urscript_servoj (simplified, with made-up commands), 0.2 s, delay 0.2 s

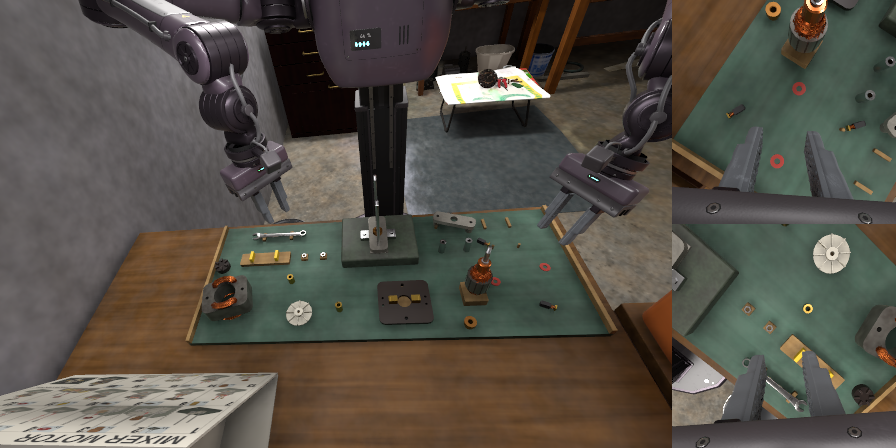R joints 119 55 -121 117 -70 11 -78, 450 -219 193, 8 10 -99, 74 -67 0, 29. L joints 113 71 -124 107 -54 14 -114, 490 284 153, 20 -35 -91, -87 -49 0, 34. Torso joints 748. Base. Camera 879 -22 623, -66 -13 -74, -6 99 -13
right: servoj([2.0839, 0.9571, -2.1056, 2.0349, -1.2200, 0.1866, -1.3564])
right: rq_move(188)
left: servoj([1.9679, 1.2458, -2.1626, 1.8670, -0.9487, 0.2366, -1.9819])
left: rq_move(176)
set_torso([0.748])
set_base([0.000, 0.000, 0.0000])

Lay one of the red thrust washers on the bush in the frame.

right: servoj([2.1965, 0.9036, -2.1857, 1.8872, -1.3506, 0.3155, -1.2480])
left: servoj([1.7847, 1.2130, -2.1578, 1.7032, -0.8658, 0.3659, -2.3950])
set_torso([0.751])
set_base([0.000, 0.000, -0.0001])
